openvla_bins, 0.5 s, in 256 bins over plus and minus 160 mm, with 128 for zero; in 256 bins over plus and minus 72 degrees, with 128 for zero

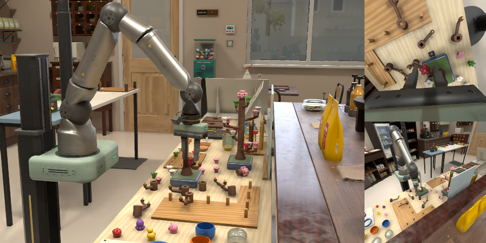R 29 122 1454, -1 98 19, -87 -10 49, 34. Camera 526, 0 -98 -19

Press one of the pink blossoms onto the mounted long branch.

91 114 128 127 142 131 102
